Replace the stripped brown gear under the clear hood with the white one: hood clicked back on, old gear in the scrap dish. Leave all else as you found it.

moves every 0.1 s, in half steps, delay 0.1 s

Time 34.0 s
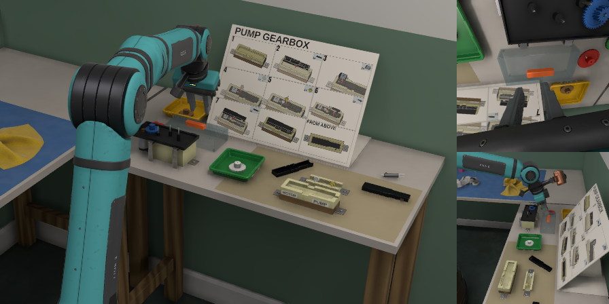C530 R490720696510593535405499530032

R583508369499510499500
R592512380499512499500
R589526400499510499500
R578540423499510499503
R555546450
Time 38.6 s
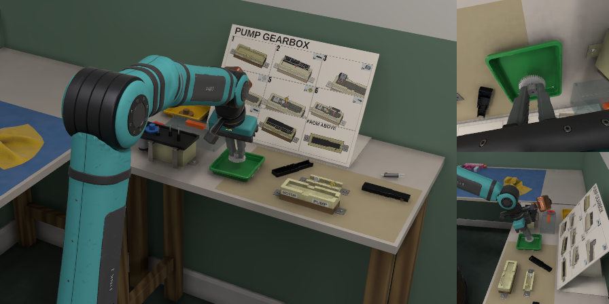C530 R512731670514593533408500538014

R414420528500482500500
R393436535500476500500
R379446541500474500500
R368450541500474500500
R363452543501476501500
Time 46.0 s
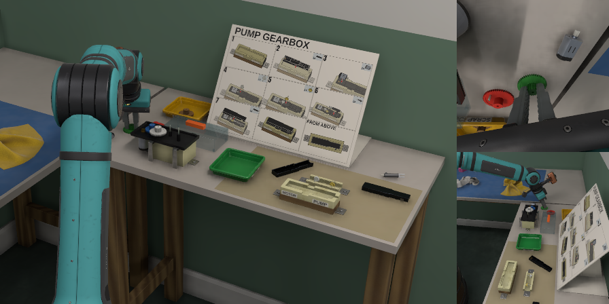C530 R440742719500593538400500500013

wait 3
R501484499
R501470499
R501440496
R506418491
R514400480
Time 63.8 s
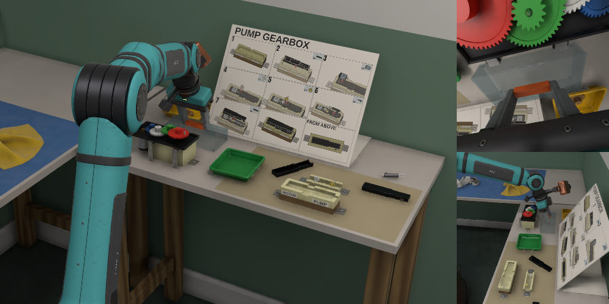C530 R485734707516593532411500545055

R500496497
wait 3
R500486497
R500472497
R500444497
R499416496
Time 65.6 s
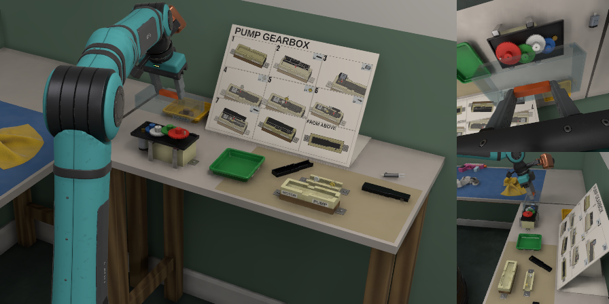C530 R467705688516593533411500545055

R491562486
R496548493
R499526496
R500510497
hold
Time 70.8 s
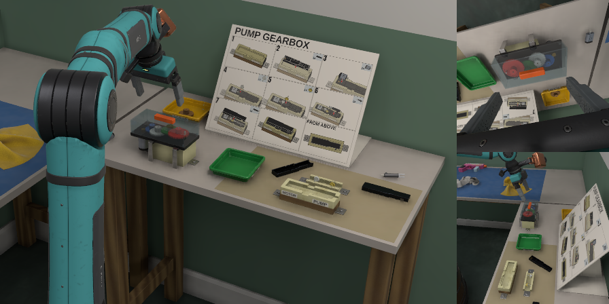C530 R462699678516593532411500545110

R484452462
R491472477
hold
hold
R500496497
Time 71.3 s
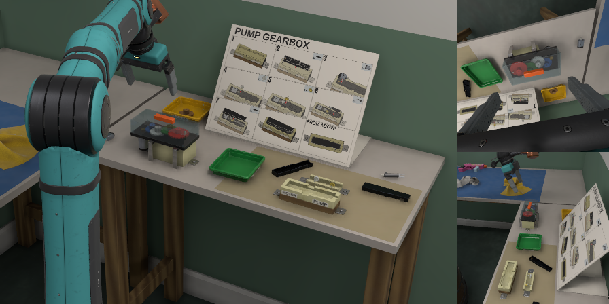C530 R459691673516593532411500545110

hold
hold
hold
hold
hold
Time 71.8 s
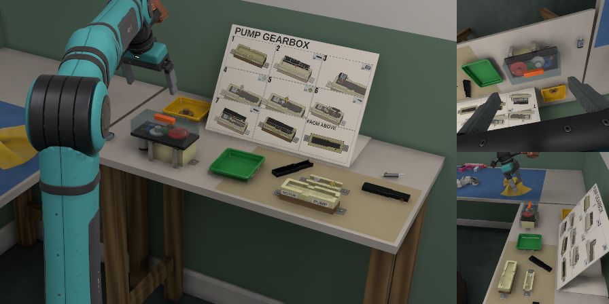C530 R459691673516593532411500545110

hold
hold
hold
hold
hold
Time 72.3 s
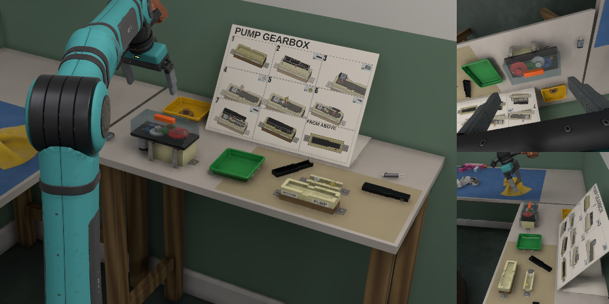C530 R459691673516593532411500545110

done
